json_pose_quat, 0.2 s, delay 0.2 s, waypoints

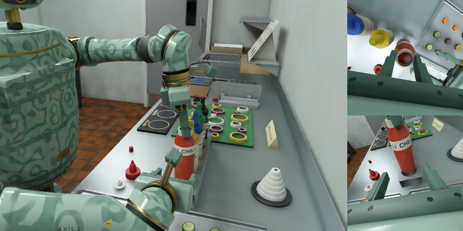R 551 -118 1022, -1 95 -30, 100 0 -1, 72. L 551 -19 1099, 18 4 -98, 25 -97 1, 37. Base. Camera 666 -598 1387, -23 89 -39, 97 26 2
{"right": {"position": [0.551, -0.118, 1.022], "rotation": [0.420, -0.571, -0.571, -0.415], "gripper": 0.072}, "left": {"position": [0.551, -0.019, 1.099], "rotation": [0.008, -0.987, -0.128, -0.093], "gripper": 0.037}, "base": [0.000, 0.000, 0.000]}

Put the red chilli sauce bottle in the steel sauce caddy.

{"right": {"position": [0.551, -0.119, 1.023], "rotation": [0.417, -0.575, -0.570, -0.413]}, "left": {"position": [0.551, -0.019, 1.087], "rotation": [0.009, -0.988, -0.126, -0.094], "gripper": 0.031}}
